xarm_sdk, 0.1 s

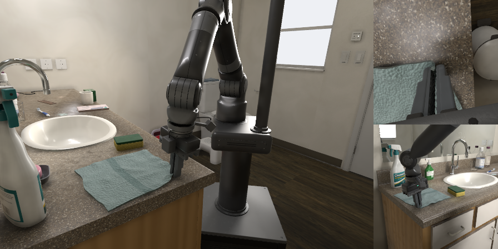R 231 587 828, 10 -9 -99, -75 64 -14, 5. Camera 135 1127 1139, 12 -95 -30, -99 -13 2
arm.set_servo_cartesian([231.3, 587.5, 828.1, -172.0, -0.3, -130.4])
arm.set_gripper_position(40)

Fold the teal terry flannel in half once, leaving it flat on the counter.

arm.set_servo_cartesian([233.6, 585.8, 831.3, -173.6, -0.3, -130.4])
arm.set_gripper_position(50)
